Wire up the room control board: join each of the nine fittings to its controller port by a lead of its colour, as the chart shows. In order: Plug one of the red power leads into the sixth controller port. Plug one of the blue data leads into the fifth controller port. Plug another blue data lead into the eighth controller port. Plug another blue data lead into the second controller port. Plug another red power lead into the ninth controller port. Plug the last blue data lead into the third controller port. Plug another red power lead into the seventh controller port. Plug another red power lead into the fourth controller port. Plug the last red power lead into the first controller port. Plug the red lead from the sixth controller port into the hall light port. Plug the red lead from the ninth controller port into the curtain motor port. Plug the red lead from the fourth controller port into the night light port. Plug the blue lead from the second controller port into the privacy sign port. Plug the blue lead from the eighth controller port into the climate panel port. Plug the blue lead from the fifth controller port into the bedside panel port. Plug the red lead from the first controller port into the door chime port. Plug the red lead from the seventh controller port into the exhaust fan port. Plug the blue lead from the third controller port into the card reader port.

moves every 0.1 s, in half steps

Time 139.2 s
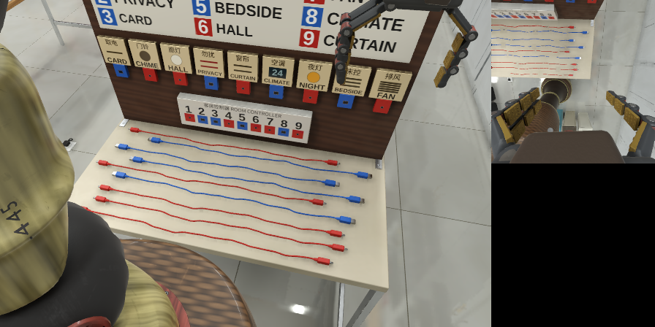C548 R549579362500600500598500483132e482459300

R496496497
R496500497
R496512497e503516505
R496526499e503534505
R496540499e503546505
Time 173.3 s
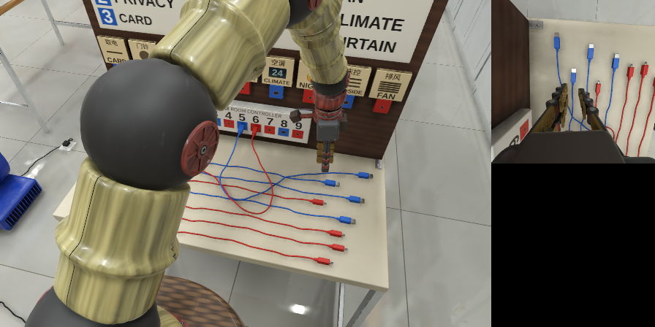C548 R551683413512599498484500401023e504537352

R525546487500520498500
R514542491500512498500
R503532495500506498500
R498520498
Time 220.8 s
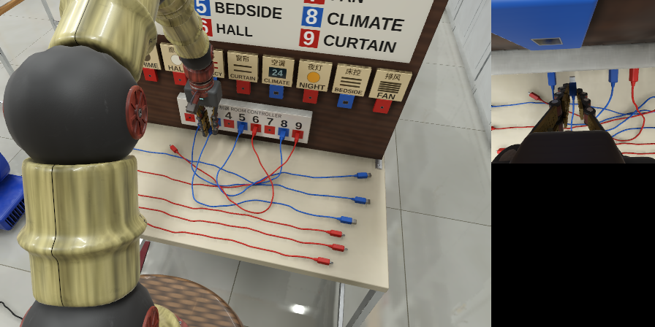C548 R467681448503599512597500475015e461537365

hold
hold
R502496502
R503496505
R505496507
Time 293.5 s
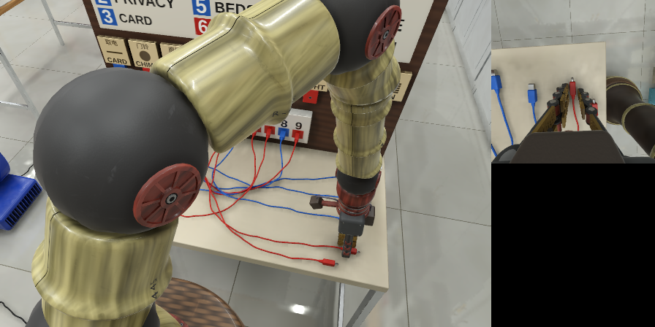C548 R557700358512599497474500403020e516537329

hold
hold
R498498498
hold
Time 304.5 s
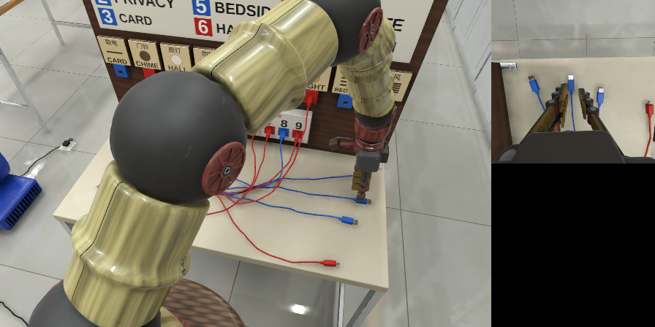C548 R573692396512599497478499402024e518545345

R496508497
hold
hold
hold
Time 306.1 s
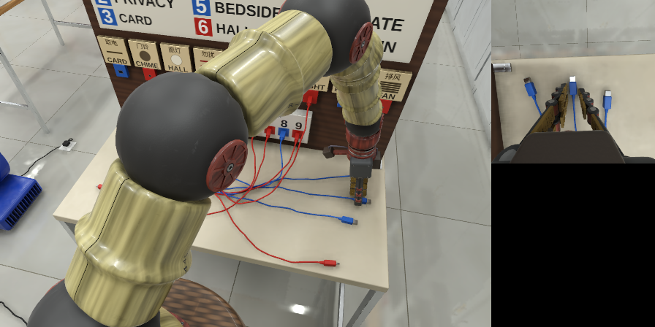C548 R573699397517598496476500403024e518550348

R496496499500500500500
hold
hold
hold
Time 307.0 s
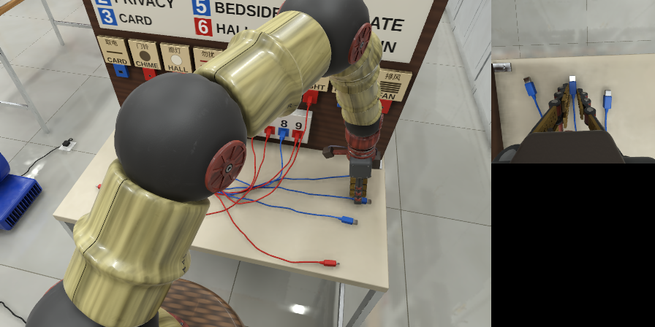C548 R573699397517598496476500403016e518551348

hold
R498508498500500500492
R498506498500500500492
R498506498500500500492
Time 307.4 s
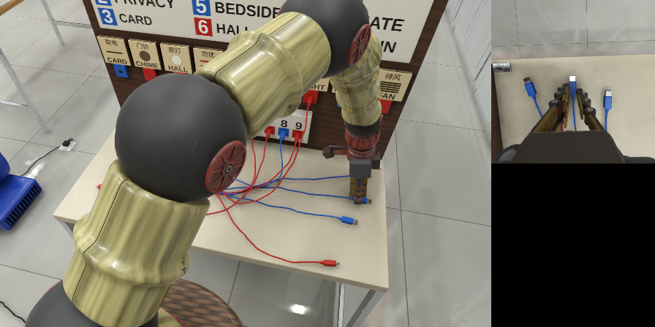C548 R573699397517598496477500403016e518551348

hold
hold
hold
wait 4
R495496497
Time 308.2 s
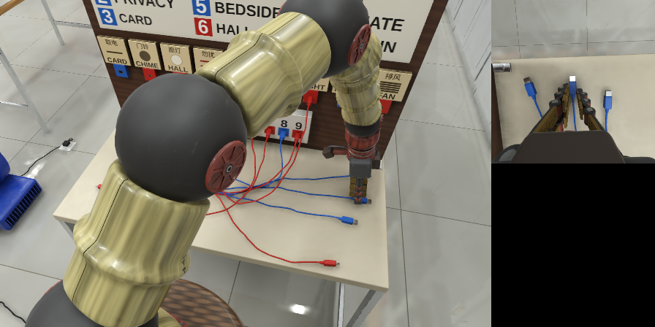C548 R573699397517598496476500403015e518551348

R490486498500498500500
R480464498500494500500
R470442498502488500500
R456424497500480502500
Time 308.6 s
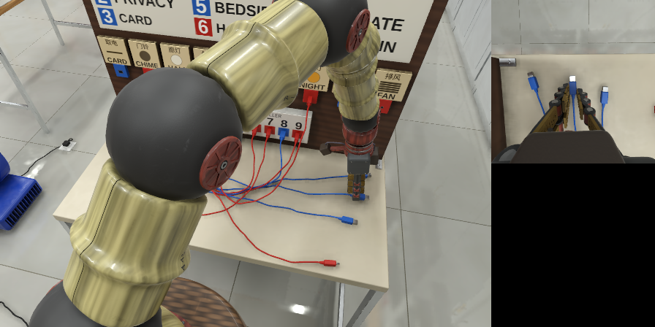C548 R570693397518598497481501402015e515545346

R444414494500474502500
R438410495500470502500
R433414496499468504500
R426422501497468504500
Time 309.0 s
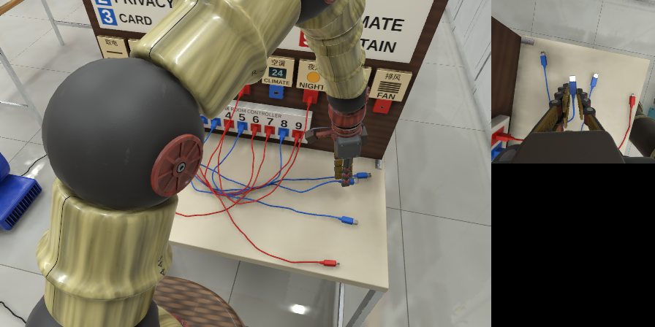C548 R557676396517598501502501400015e505528340

R419430505497468504500
R410444510497468504500
R401454516499466504500
R396462519499466504500
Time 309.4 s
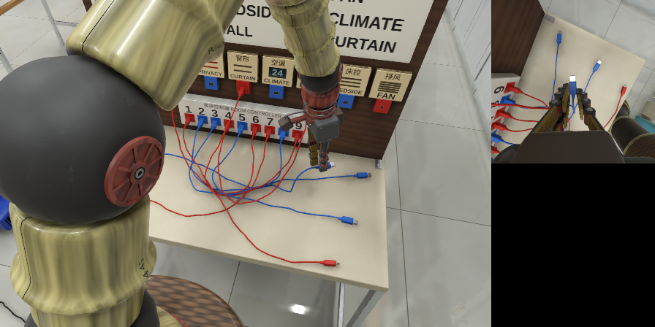C548 R539664399516599504526500403015e493517335

R394462518499466504500
R394464518499466504500
R394466518498466502500
R393466520498468502500
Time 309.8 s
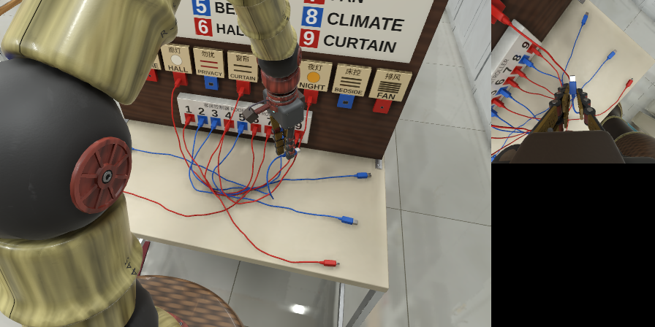C548 R517657403514599507549500413015e481511332

R393464520499468504500
R394464518499466504500
R395466521499466504500
R397466523499466504500
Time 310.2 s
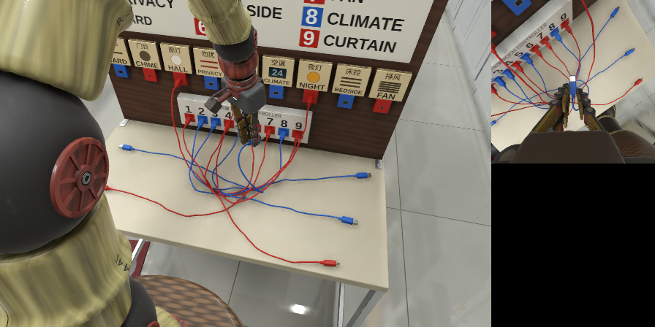C548 R495650407511599510568499427015e470506329

R400468526497466504500
R410472538497466504500
R421478553499466504500
R438488573499468504500
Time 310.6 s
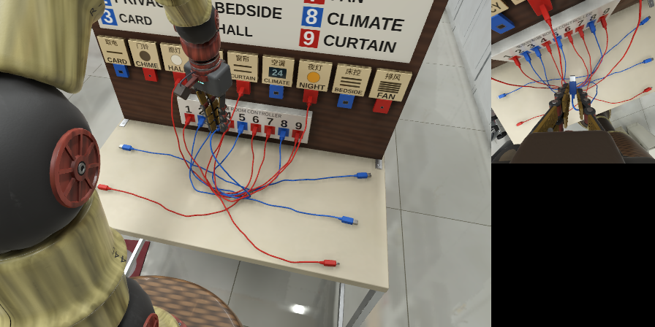C548 R476644415507599510584499446015e463505331

R449494585500468502500
R457500595500468502500
R463500597500468502500
R475502589500474502500
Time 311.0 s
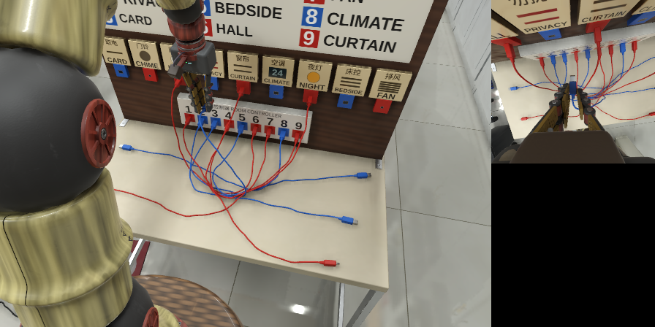C548 R466644435504599509594499467015e460513344

R485502581502482502500
R499502565504488501500
R506502548502494500500
R508500532
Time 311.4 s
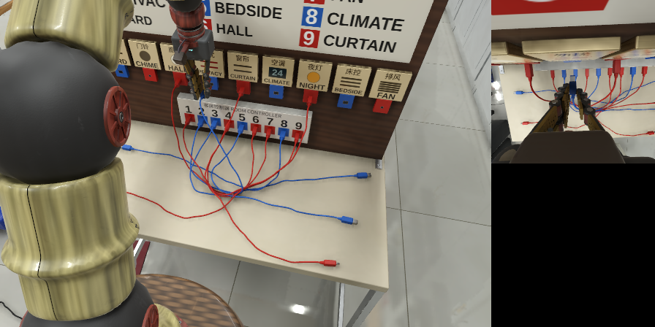C548 R464646450503599510597500476015e460520353

R506500518
R505500507
hold
hold
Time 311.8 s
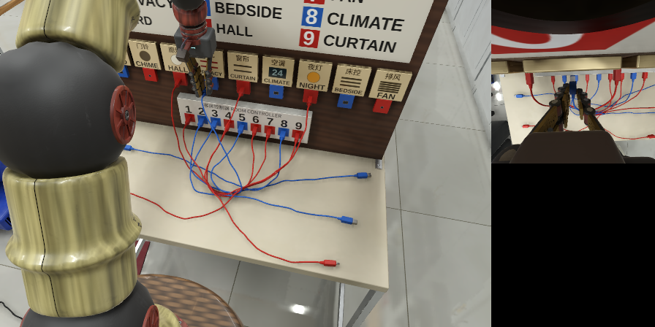C548 R465646452503599510597500476015e460522356

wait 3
R503496496
hold
hold
R503496496
hold
hold
R504496501
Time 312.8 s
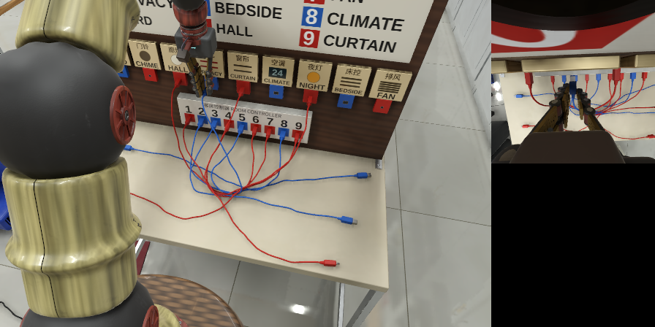C548 R465646452503599510597500476015e460522355

R505496505502498500500
R505496507
R503496505
R503496505
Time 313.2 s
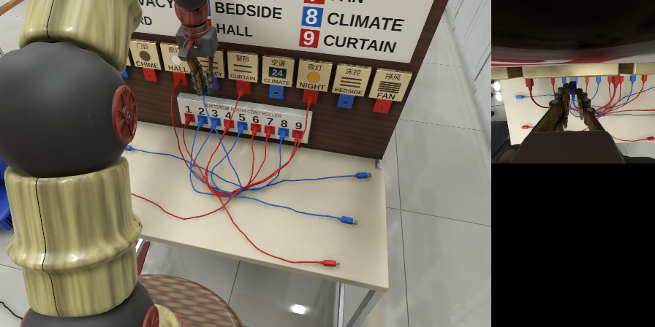C548 R466646454502599511597500477015e460523356

R505496507
R506496509
R506494511
R504494509
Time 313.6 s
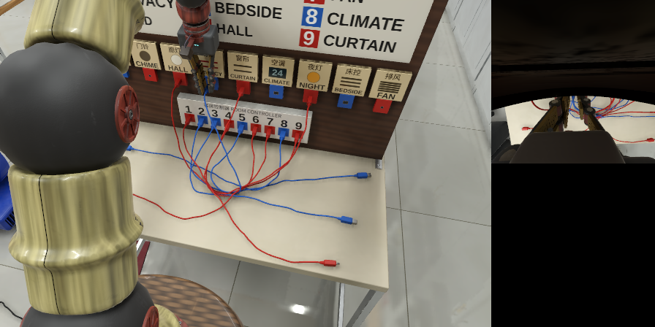C548 R466646456502599511597500477015e461524358

R506492509502500500500
R506492511504500499500
R507492516506500499500
R508490520
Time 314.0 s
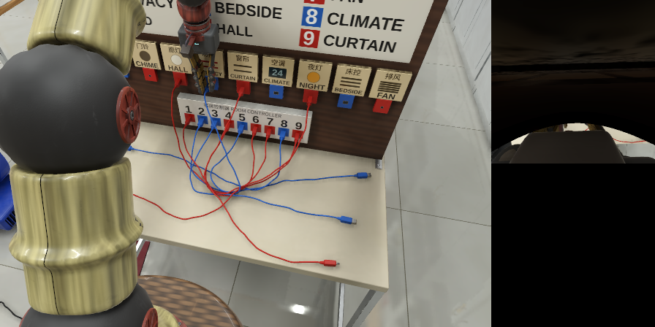C548 R467646457502599510597500477015e461526359

R508490520507500497500
R508490520509500498500
hold
R508490518506500499500
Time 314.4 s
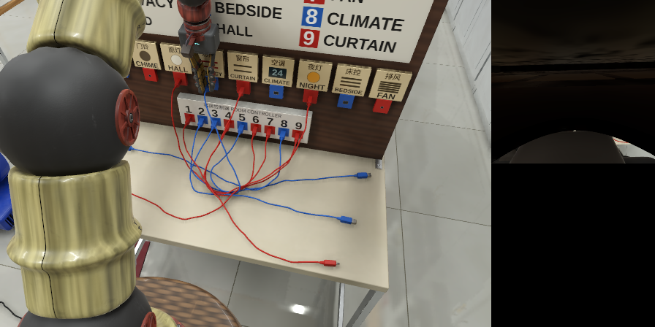C548 R467646457502599510597500477015e461527360

R507492514
R504494509504500499500
R503496505502502498500
R502498500
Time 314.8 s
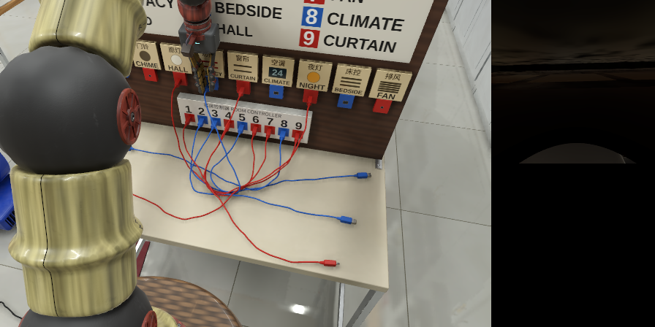C548 R467646457502600509597500477015e461527360

R502498498
R504498499500500500500
R504498499500500500500
hold
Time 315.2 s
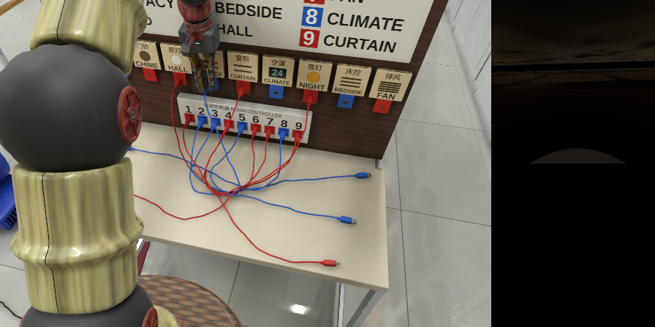C548 R467646457502600509597500477015e461526360

hold
hold
R504496501502500498500
R504494501504500499500
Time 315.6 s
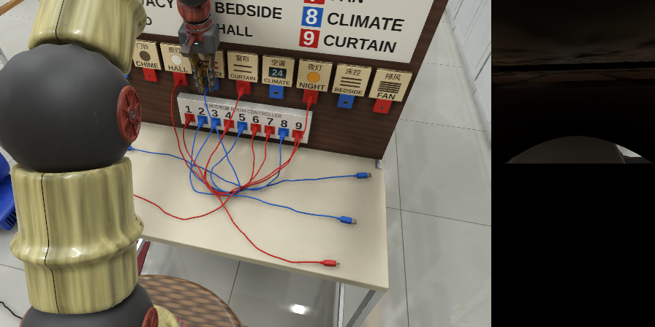C548 R467646457502599510597500477015e461526359

R505492505506500499500
R506490509
R507488514506500499500
R508488518
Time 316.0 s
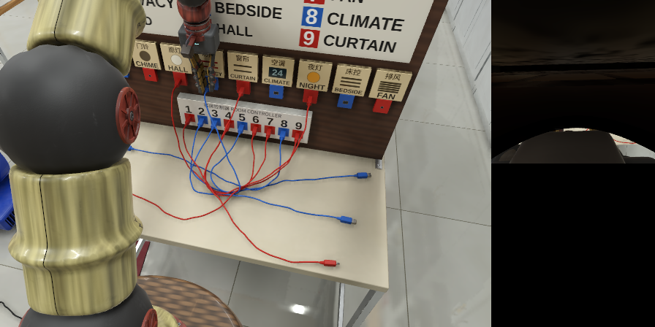C548 R467646457502599510597500478015e461526359

R510488522509500498500
R511486525
hold
hold
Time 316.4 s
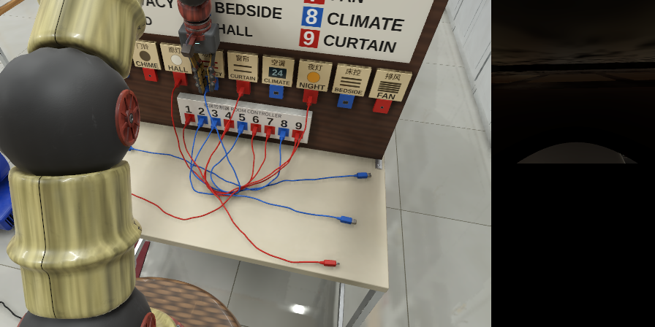C548 R467646457502600509597500478015e461527360

R508490520509502498500
R507490516
R506492509506500499500
R505494507504500499500
R504496503502502498500
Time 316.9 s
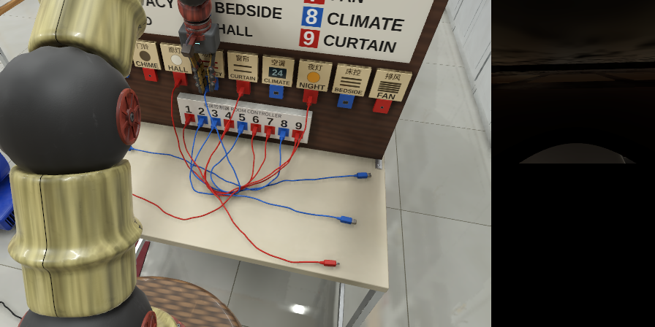C548 R467646457502600509597500478015e461527360

R504496501
R504496501502500500500
hold
hold
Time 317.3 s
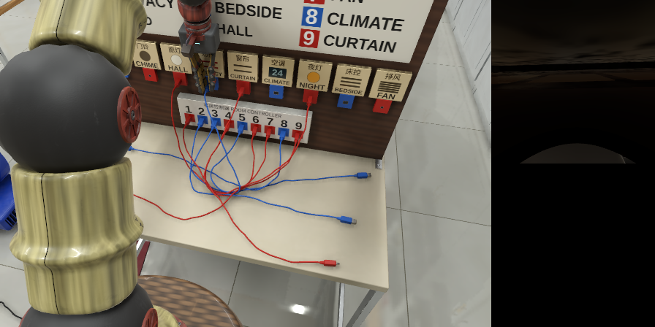C548 R467646457502600509597500477015e461526359

hold
R502496498500500500510
R502496498500500500509
hold
hold
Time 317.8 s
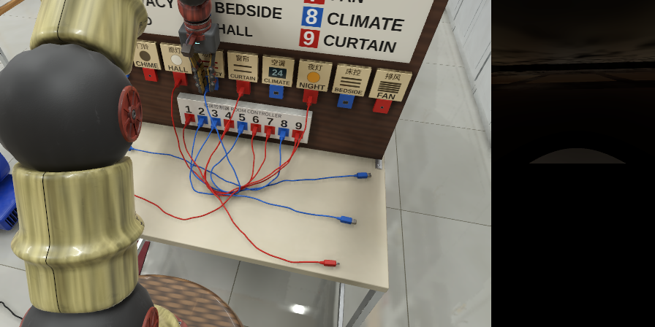C548 R467646457502600509597500478018e461526359

R502496498
hold
hold
hold
R502498498502502500500
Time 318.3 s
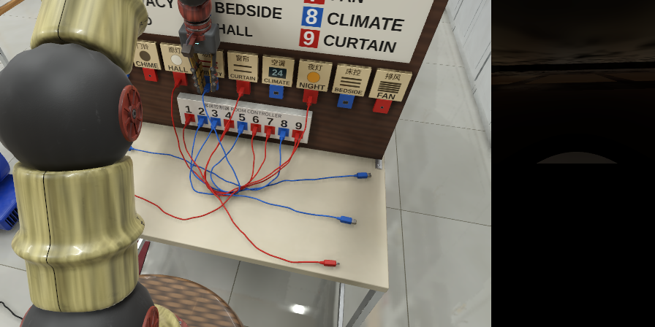C548 R467647457502600509597500477024e461526359

R502500498
R502502500504502499500
R502504500
R502504502502502498500
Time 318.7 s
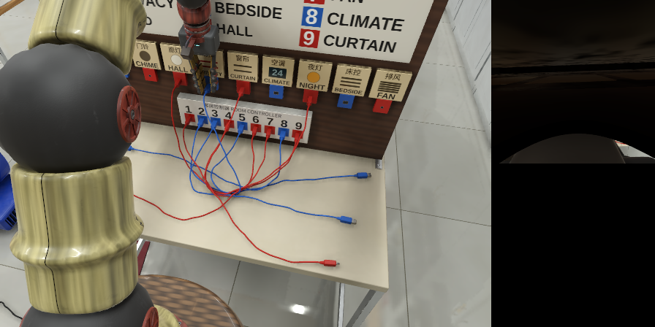C548 R467647458503599511597500476024e461526359

R502504498
R501502496502502500500
hold
hold
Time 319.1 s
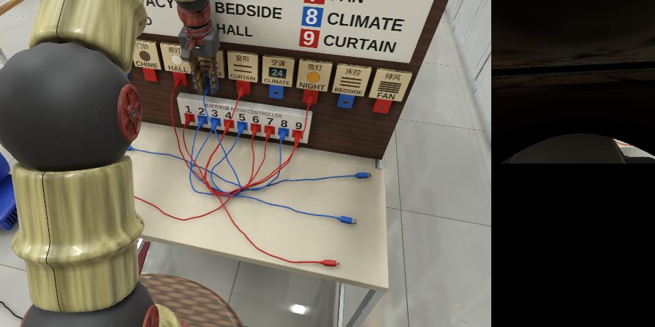C548 R467648458503599512597500475024e461526359

hold
R502496498500500500476
hold
hold
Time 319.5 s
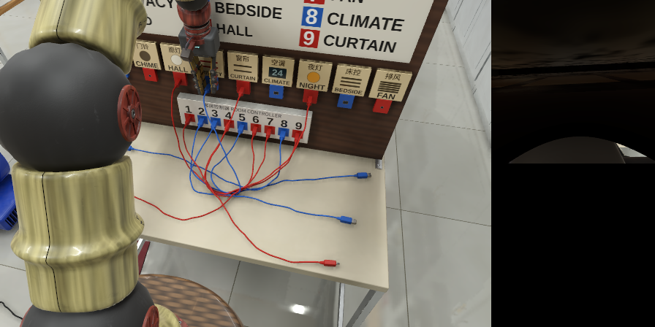C548 R467648458503599512597500475021e461526359

hold
hold
hold
hold
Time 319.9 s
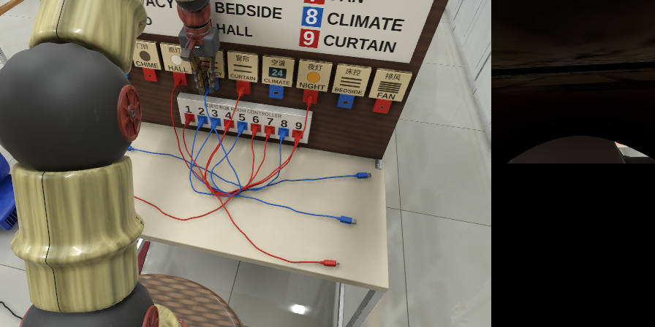C548 R467648458503599512597500475015e461526359

hold
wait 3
R502494498502500500500
R504494501
R505492505504500499500
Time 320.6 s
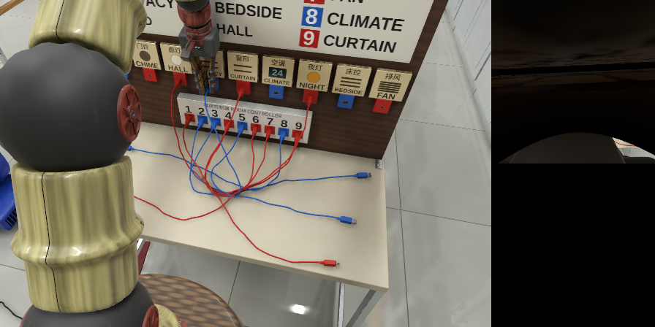C548 R467648458503599512597500475015e461526359

R506492511
R507490516506500499500
R508490518
R508488520
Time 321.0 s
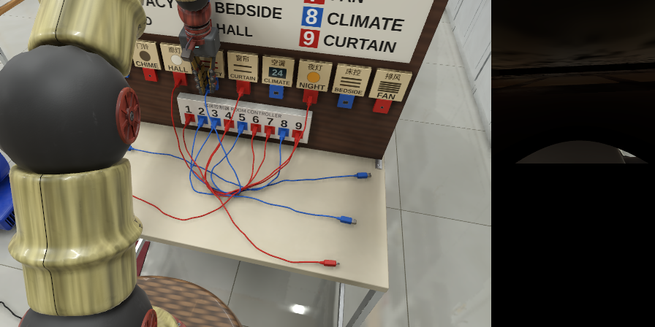C548 R467648458503599512597500476015e461527360

hold
R507490516
R505492505
R504494501502502498500
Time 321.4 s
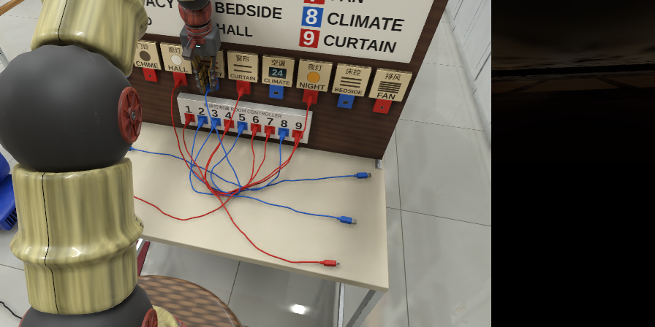C548 R467648460503599513597501476015e461527360

R501494496
R502496492500502500500
R500498490498502500500
hold
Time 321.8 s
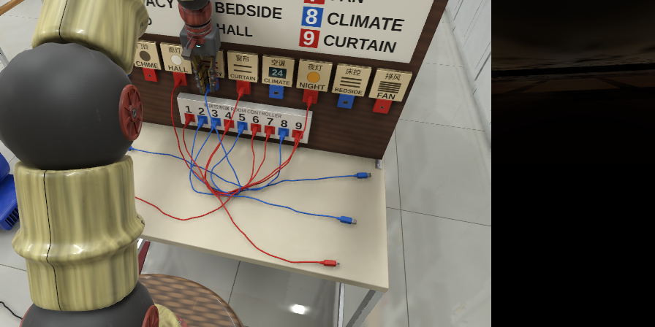C548 R467648460502599512597501475015e461527360

hold
R501494494500500500500
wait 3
R501494494500500500510
R501494494500500500508
hold
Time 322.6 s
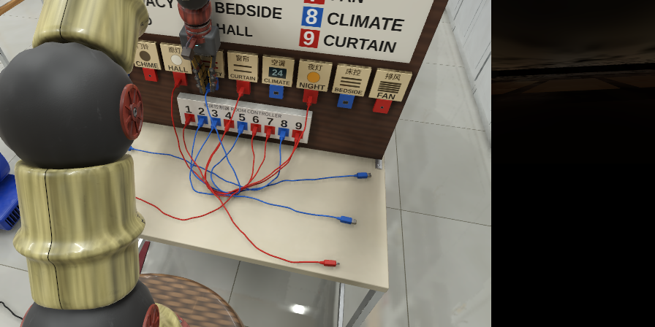C548 R467648460503599512597500475015e461527360

hold
hold
R500498498
hold
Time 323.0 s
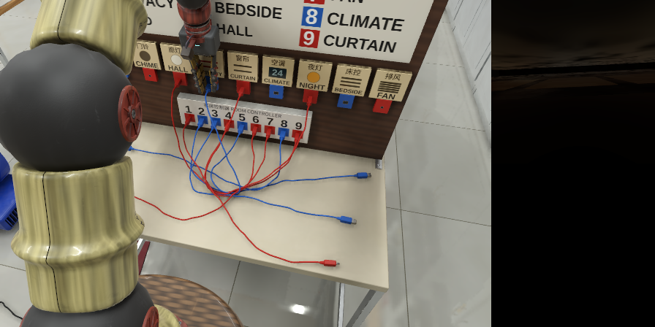C548 R467648459503599512597500475023e461527360

R501496496
R500488490
R496478481500496500500
R489470475500492500500
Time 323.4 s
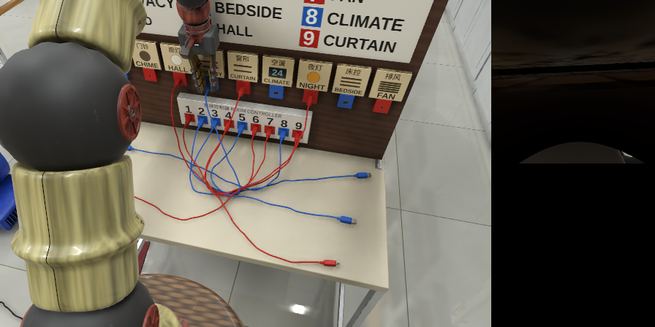C548 R467646458503599512597500476023e461525358

R476466468500486500500
R466466460500478500500
R454474456500470500500
R446486458500466502500
